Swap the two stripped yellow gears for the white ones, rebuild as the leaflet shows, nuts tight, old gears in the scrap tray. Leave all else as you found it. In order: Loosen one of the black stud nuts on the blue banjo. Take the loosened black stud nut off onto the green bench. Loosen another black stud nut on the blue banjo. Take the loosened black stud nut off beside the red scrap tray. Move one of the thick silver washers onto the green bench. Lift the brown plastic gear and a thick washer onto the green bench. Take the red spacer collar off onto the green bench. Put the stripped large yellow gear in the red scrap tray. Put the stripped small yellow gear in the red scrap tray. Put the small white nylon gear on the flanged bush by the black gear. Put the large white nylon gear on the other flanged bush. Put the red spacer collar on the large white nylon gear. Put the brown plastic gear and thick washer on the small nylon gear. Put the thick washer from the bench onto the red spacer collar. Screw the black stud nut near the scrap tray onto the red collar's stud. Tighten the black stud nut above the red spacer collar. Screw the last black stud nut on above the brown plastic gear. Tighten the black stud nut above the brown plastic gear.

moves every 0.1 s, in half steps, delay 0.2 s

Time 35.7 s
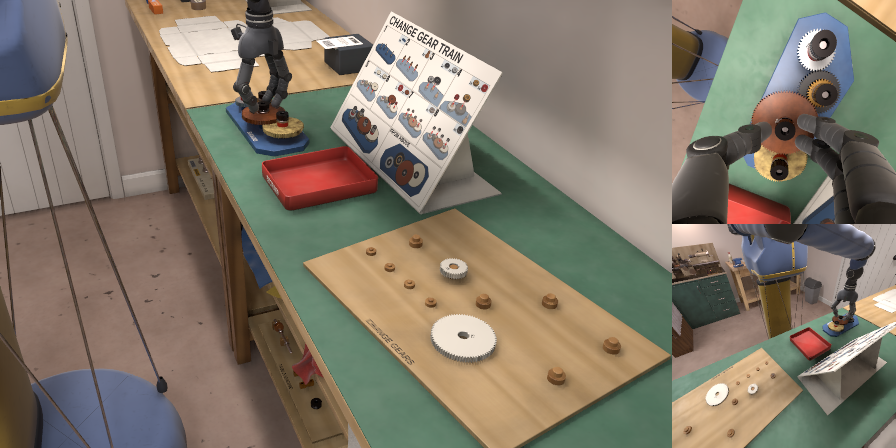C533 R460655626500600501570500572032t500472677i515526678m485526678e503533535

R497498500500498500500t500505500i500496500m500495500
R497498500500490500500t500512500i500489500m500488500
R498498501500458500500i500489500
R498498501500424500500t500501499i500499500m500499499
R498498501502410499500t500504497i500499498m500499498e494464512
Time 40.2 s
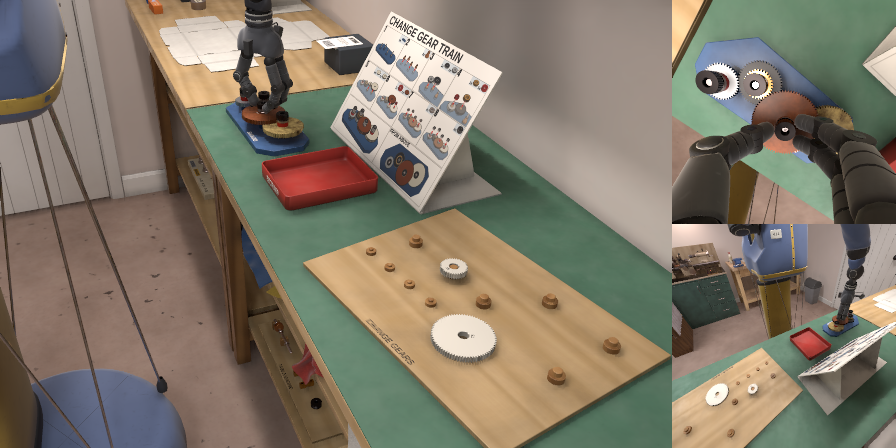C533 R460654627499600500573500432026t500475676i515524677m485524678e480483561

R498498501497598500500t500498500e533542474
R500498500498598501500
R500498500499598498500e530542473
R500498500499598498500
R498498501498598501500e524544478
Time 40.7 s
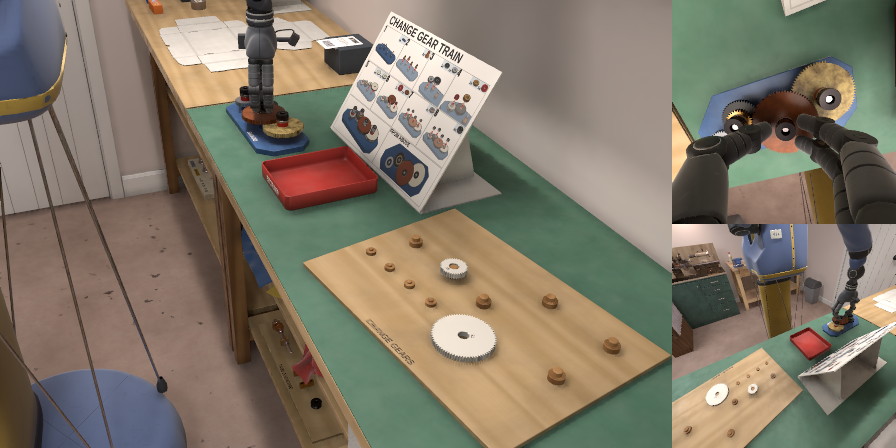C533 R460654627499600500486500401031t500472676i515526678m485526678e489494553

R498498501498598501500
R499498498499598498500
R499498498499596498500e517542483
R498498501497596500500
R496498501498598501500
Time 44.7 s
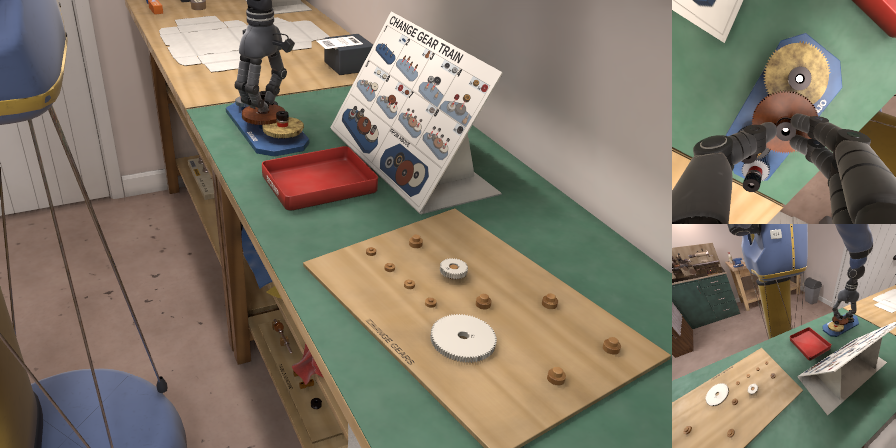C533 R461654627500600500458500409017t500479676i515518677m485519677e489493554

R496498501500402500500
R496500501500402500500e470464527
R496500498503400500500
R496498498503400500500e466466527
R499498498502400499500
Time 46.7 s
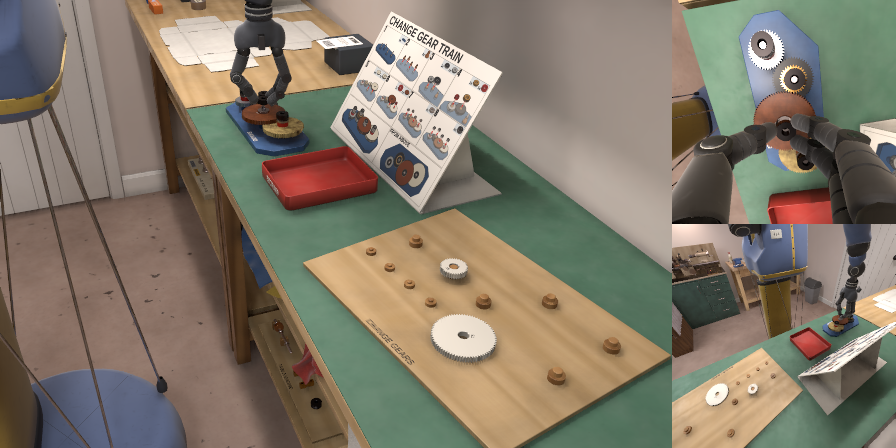C533 R461649628500600500599500512017t500479676i515518677m485519677e470471568

R534490544498582501500
R536496553497586500500
R534498557499588498500
R534498557499590498500
R537498555499590498500
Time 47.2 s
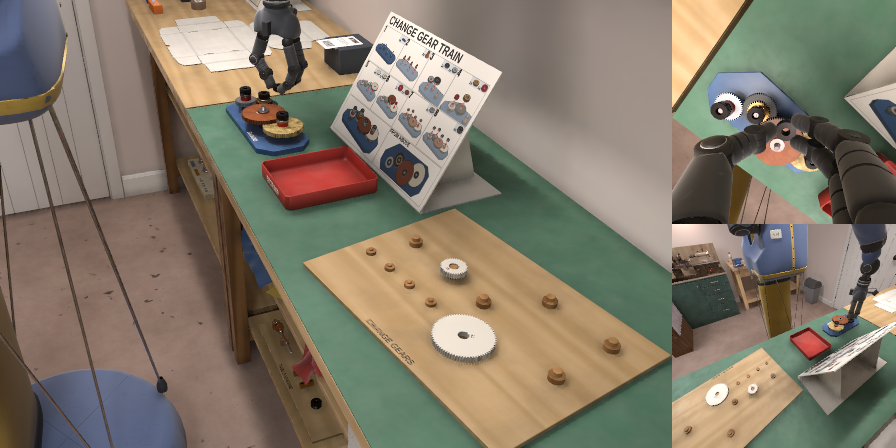C533 R470647640499600500579501439017t500479676i515518677m485519677e483487559

R537502552499588498500
R537504552499588498500
R536510553500590497500
R534520550500590497500e502572520
R528534542499590498500e499578523
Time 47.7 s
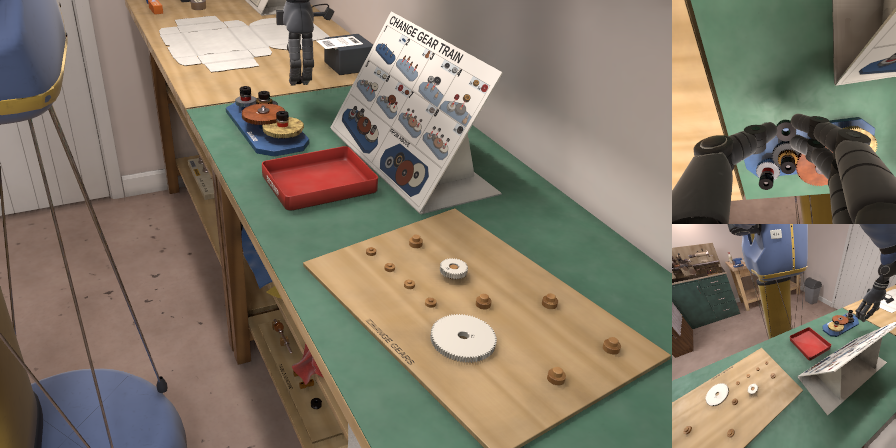C533 R482648655499600500504500400017t500479676i515518677m485519677e487504562

R523544535500588500500e502586516
R518554524500588497500e503588510
R509556516500584497500e503584508
R502550506500566497500
R498542501500548497500
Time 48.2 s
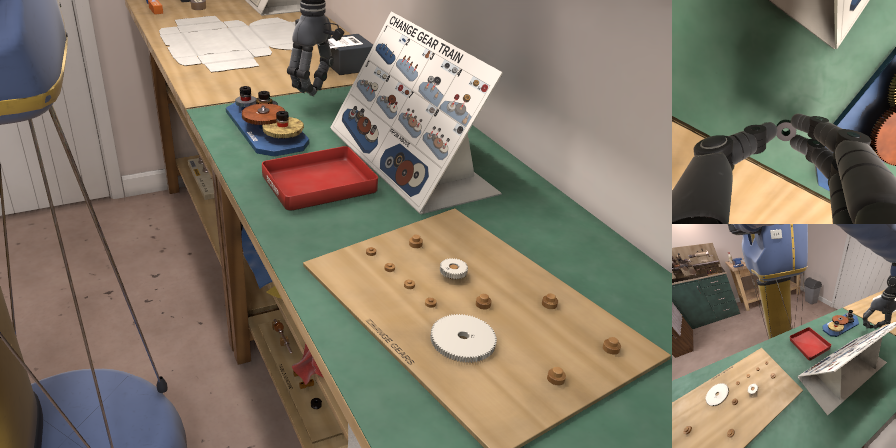C533 R488662663499600500428499431017t500479676i515518677m485519677e487527566

R496530501502526499500
R497518500
R499506498500500500500
hold
R497502500
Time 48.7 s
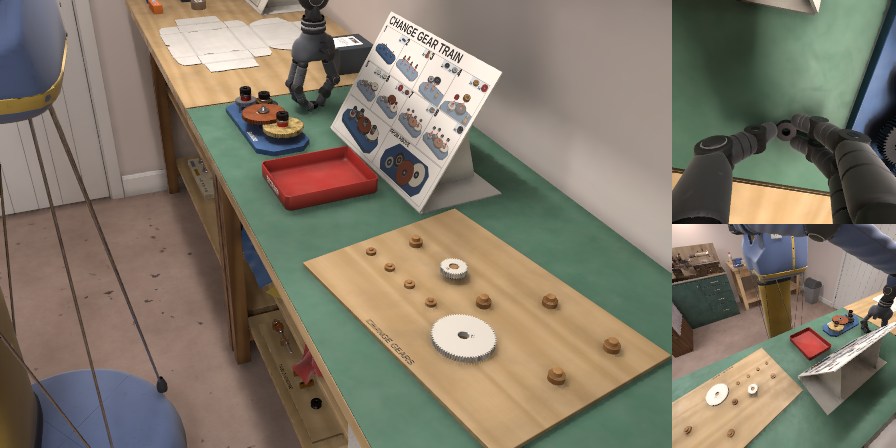C533 R488669663500600500414500450017t500480676i515518677m485519677e487535566

hold
Rt500508497i500494498m500494498
R497500500t500503499i500498499m500498499
R497498500t500499500i500501500m500501500
Rt500498500i500502500m500502500
Rt500497500i500503500m500503500
R497494500t500496500i500504500m500504500
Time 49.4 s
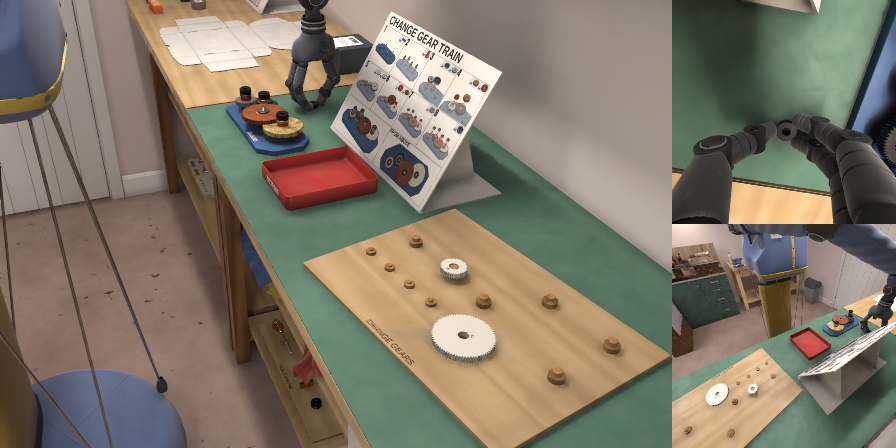C533 R488669664500600500414500449020t500479676i515520678m485521678e487535566

R499486498t500491500i500509500m500508500
R499478498m500506500
R497470500500502500500
R497464500500520500500t500499501
R498458497500542500500t500500501
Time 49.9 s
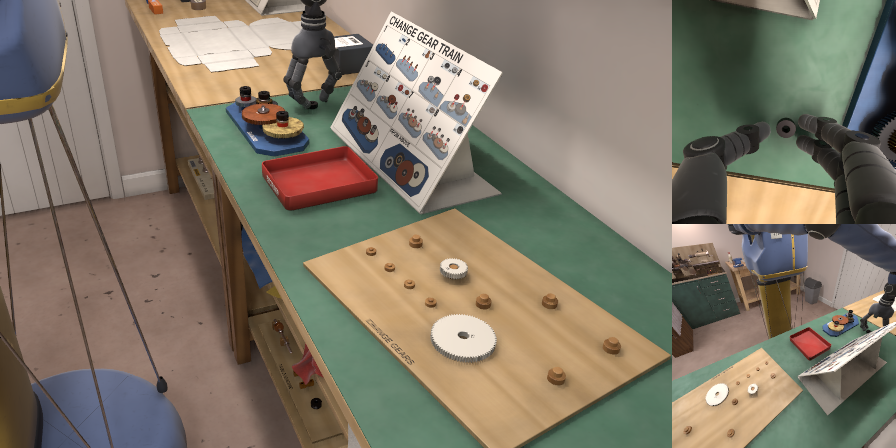C533 R488665663500600500414500450037t500469676i515529678m485529678e488533565

R496448488498564501500
R494440477498582501500e521494470
R489444464498588501500
R484454455498586501500
R482470444498586501500
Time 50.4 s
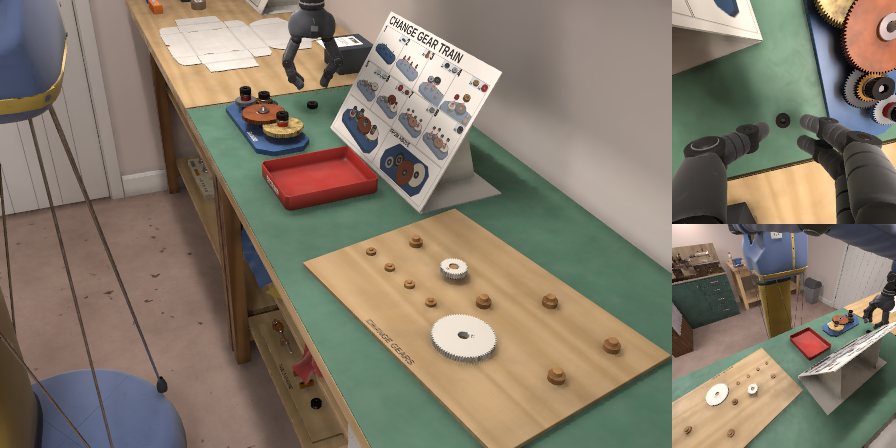C533 R487651659500600500401500511038t500469677i515530678m485529678e493531556

R480482438498586501500
R478492435498586501500e526528447
R479496436497586502500e522526445
R477498440497584502500e518534450
R478500442498578501500e516534451
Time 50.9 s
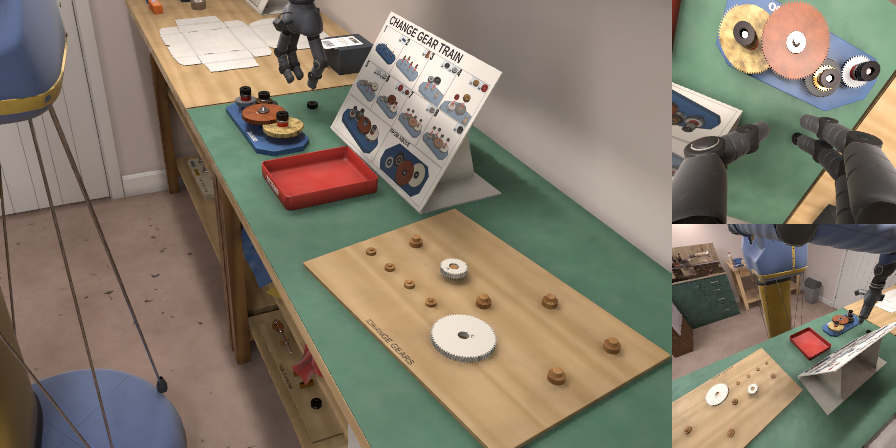C533 R481647642500600501441500581038t500469677i515530678m485529678e501537539

R480500445498576501500e516498457
R480500445498576501500e515480462
R480498445498574501500e514496458
R479496446500574503500e512482459
R480496445498576504500e511446467
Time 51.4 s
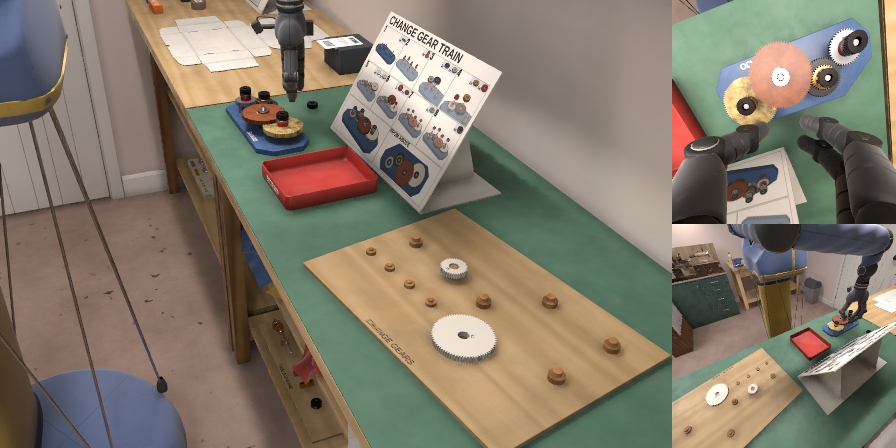C533 R476647626501600501512499599038t500469677i515530678m485529678e505538526

R482500451497570502500e508440477
R484502460498556501500e505460479
R490500475498536501500e506484481
R495508489e505502489
R499508498498504501500
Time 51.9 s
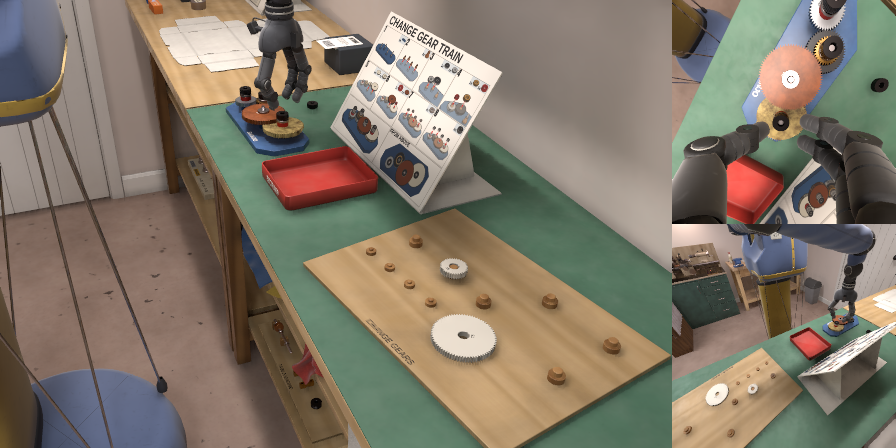C533 R472647614500600500564500577038t500469677i515530678m485529678e507527520

hold
hold
R497498502
hold
hold
R497510502t500501500i500501501m500501501
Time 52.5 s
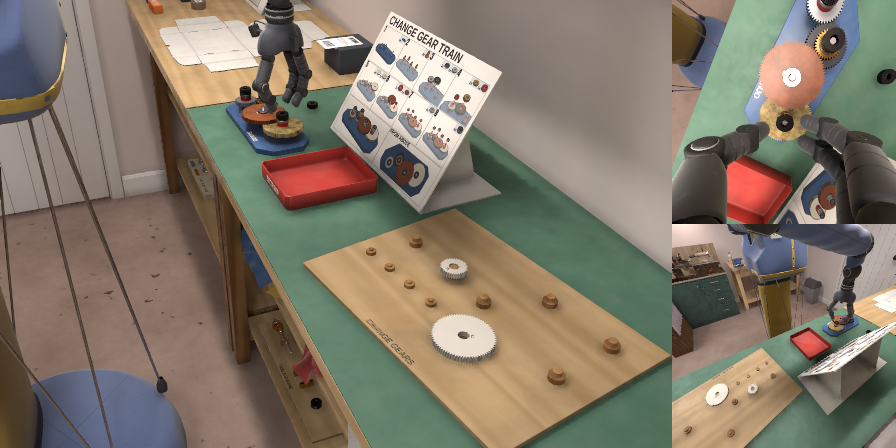C533 R472649614500600500565500576038t500469677i515530678m485529678e507527520

R494520502t500507498i500496499m500496499
R496522501t500502500i500497500m500498500
R498518501502498499500t500506498i500495499m500495499
R497514502t500512496i500491498m500490498
R496510501t500498501i500500501m500500501
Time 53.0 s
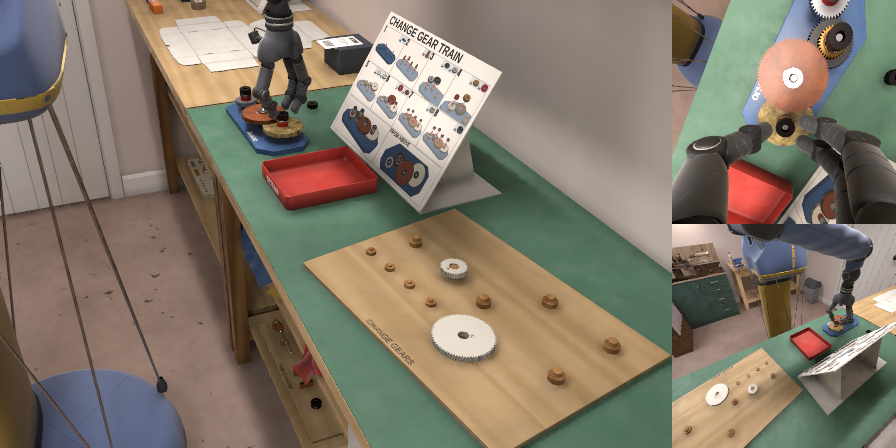C533 R472653614500600500565500576031t500474676i515527677m485527677e507531520

hold
R500502503t500491502
Rt500497501
Ri500501500
Rt500504500i500495500m500495500
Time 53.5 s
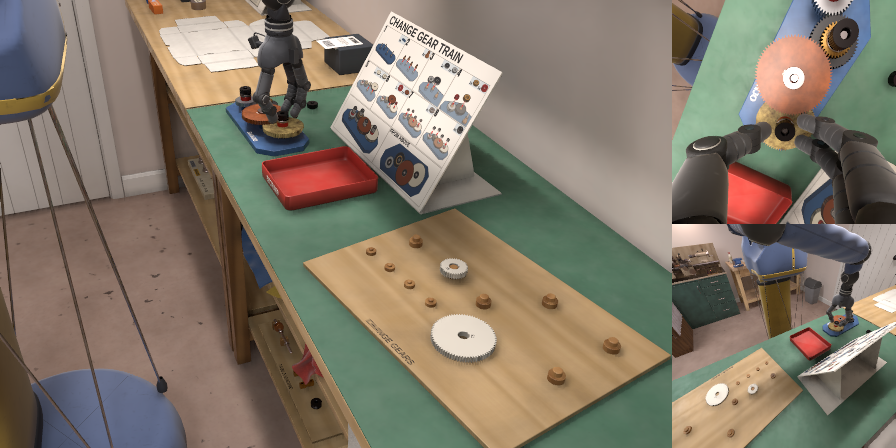C533 R472655614500600500565500576033t500471677i515526678m485526678e507532520

Rt500513500i500487500m500488500
Rt500510500i500492500m500492500
Rt500506498i500496498m500495498
Rt500513494i500492496m500491496
Rt500521489i500485493m500485493
R498496501500494500500t500522490m500484493
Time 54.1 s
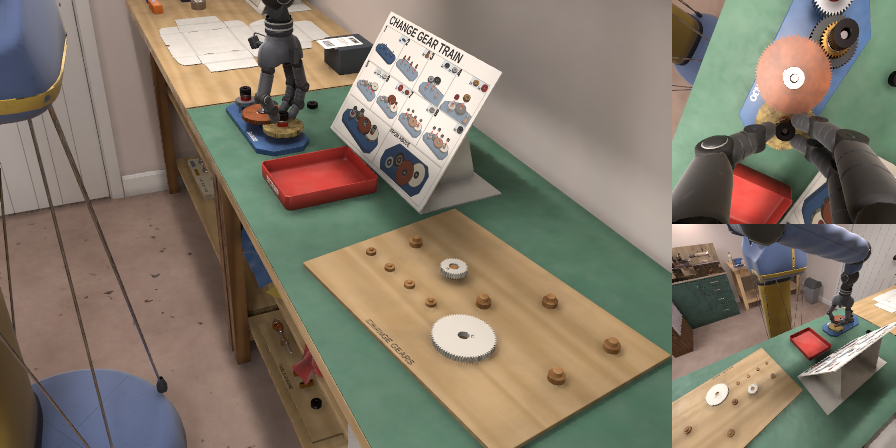C533 R472655614500600500565500576019t500478677i515519678m485519678e507532520

R498496501500462500500t500522490i500484494m500483493
R498496501500426500500m500483494e497472510
R500496503502408499500
R500496503502404499500
R500494503502406499500e495466511
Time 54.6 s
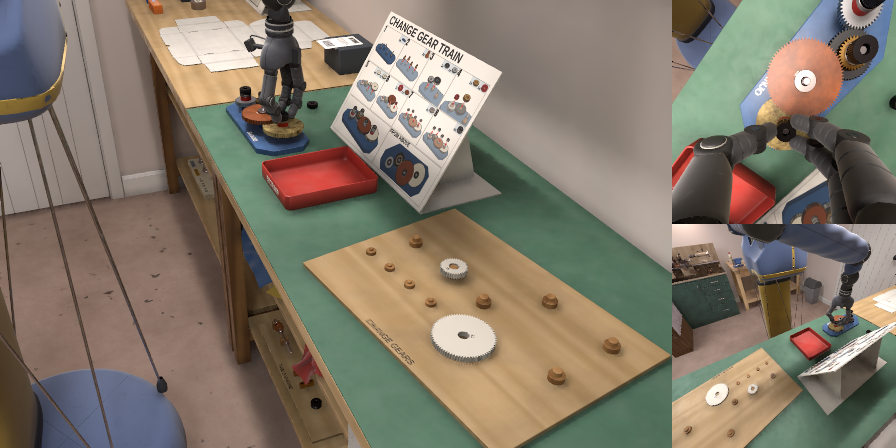C533 R472655614500600500531500595015t500480676i515517677m485518677e507528522

R500496503500406500500
R498496504499404498500
R498496504502406499500e491464519
R498496504502406499500
R498496504502404499500
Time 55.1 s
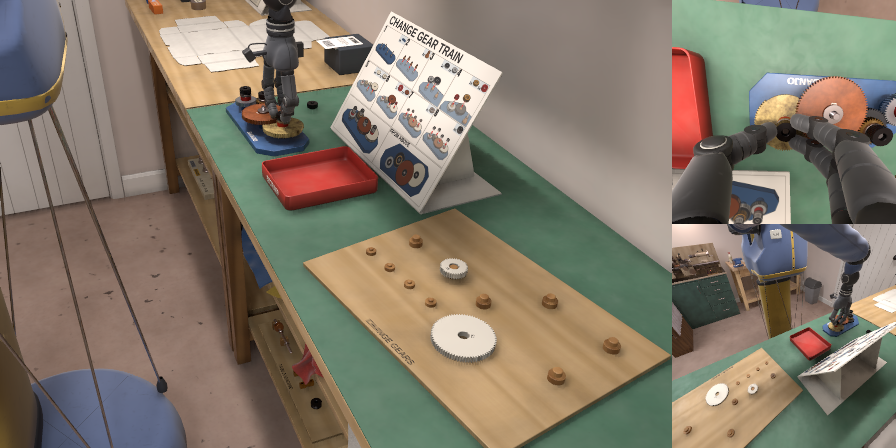C533 R472655614500600500443500582015t500479676i515517677m485517677e505518526

R498496504500402500500e490464517
R498496504500402500500
R495496504502402499500e486464522
R495496504502402499500
R495496504502402499500e483460525
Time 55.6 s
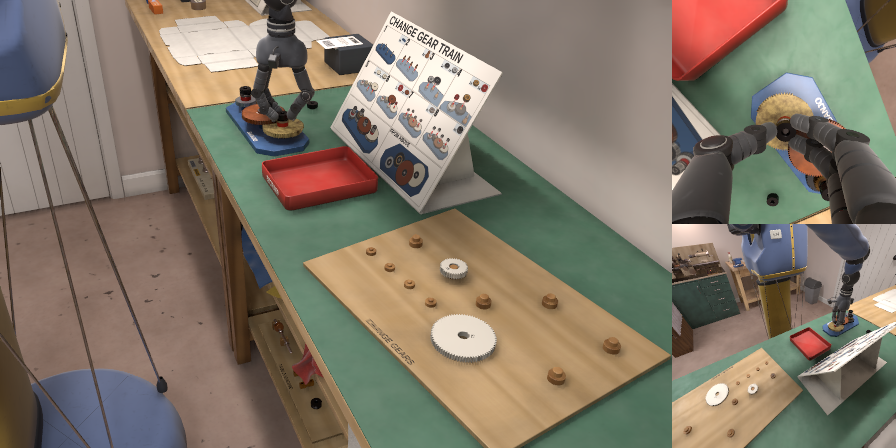C533 R473655614500600500400500504015t500480676i515517677m485517678e502507531

R495496504502400499500
R495496504502402499500
R494496502500402500500e480464527
R494496502500402500500
R494498502502402499500e477464529
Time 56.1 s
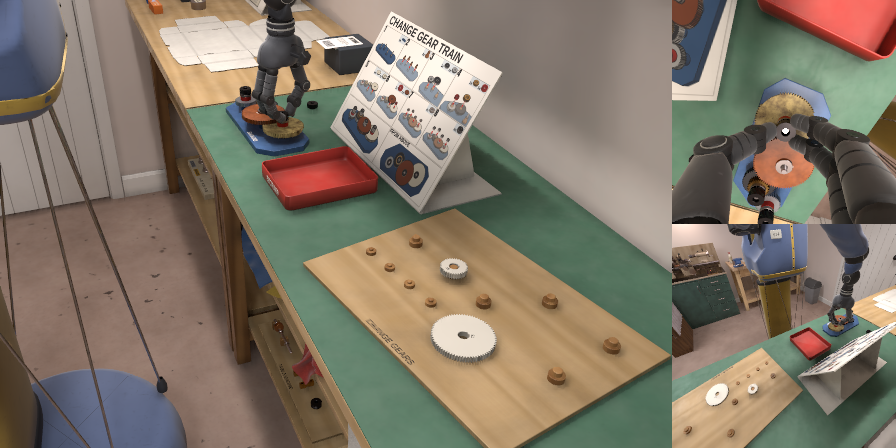C533 R472655615500600500439500421015t500480676i515517677m485517678e497496538

R494498502502402499500
R493496500502400499500
R493498500503400500500e474468529
R494498499501402502500
R494498499500402500500
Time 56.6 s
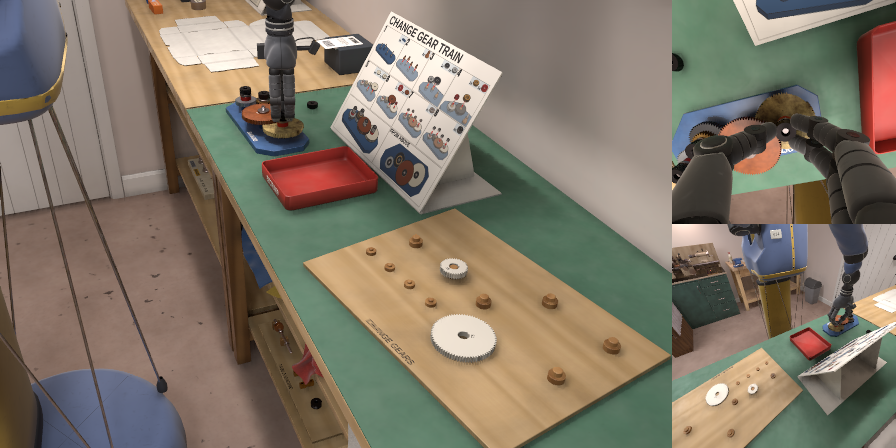C533 R472655615500600500530500405015t500480676i515517677m485517678e489485547

R494498499502402499500
R494498499502402499500e467470533
R494498499501400502500
R494498499501402502500
R496498498500404500500e466474532
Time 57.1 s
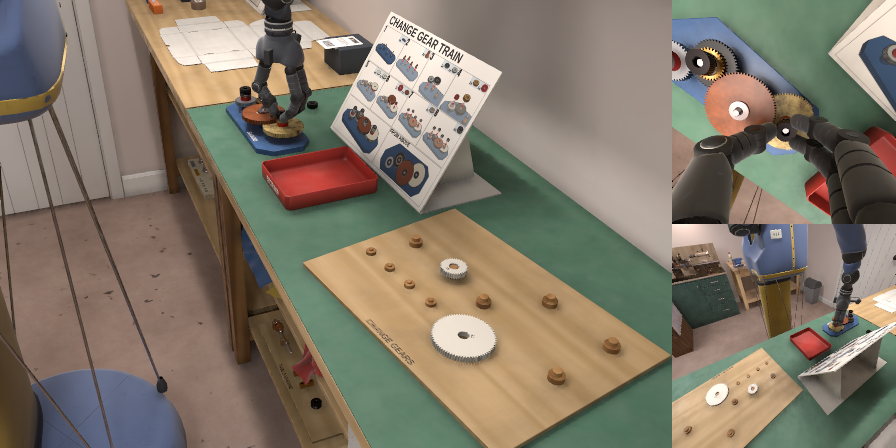C533 R472655615501600500595499469015t500480676i515517677m485518678e480476557

R496498498500436500500
R496498501500476500500
hold
hold
R497498500500500500500
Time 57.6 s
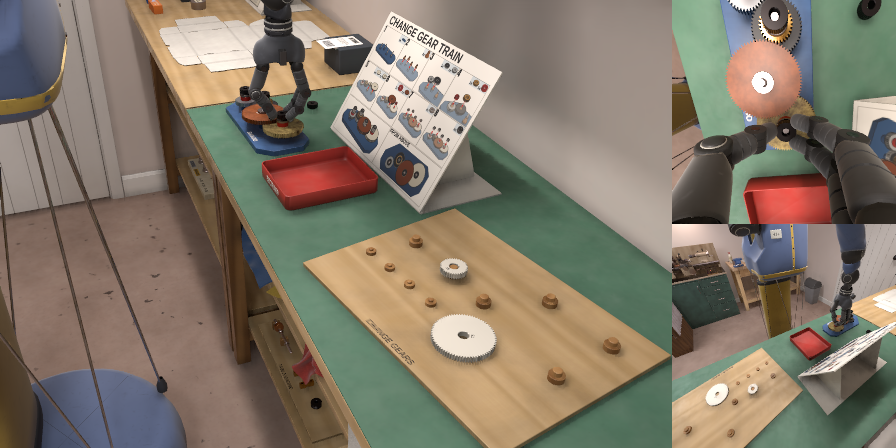C533 R472655614501600500596499526015t500480676i515517677m485518678e475472562

hold
hold
hold
R497498500500500500500
hold
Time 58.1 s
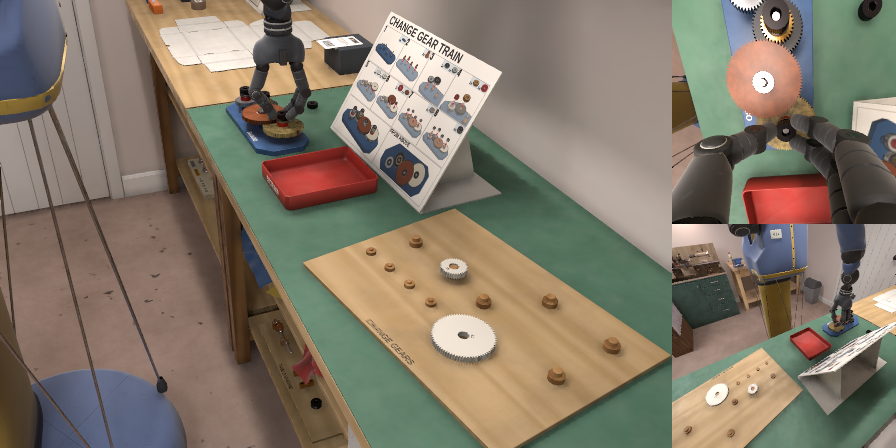C533 R472655614501600500596499527015t500480676i515517677m485518678e475472562

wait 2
R497498500500502500500t500517493i500488496m500486494e515512489
R496498501500510503500t500507498i500495499m500494498e532524472
R497498502500540503500t500499500i500501500m500501500e545536460
R497498502500570500500t500498500i500502500m500501500
R497498502500586500500t500497500i500503500m500502500
R497498502498594501500t500496500i500504500m500503500
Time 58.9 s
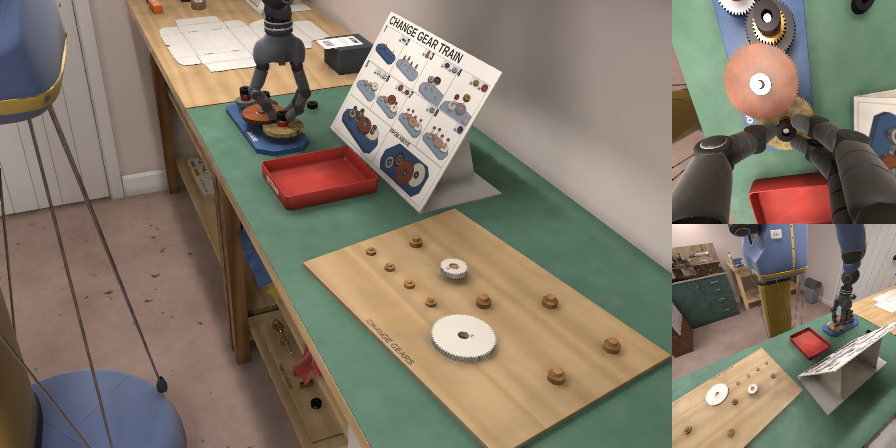C533 R472655614500600500600500506018t500478676i515519678m485520678e482477555

R497498502498598501500t500494500i500505500m500506500
R500498503500600500500t500496500i500506500e533538467
R500498503500600500500i500504500
R500498503497598500500i500501500m500501500
R500498503497598500500e526542474
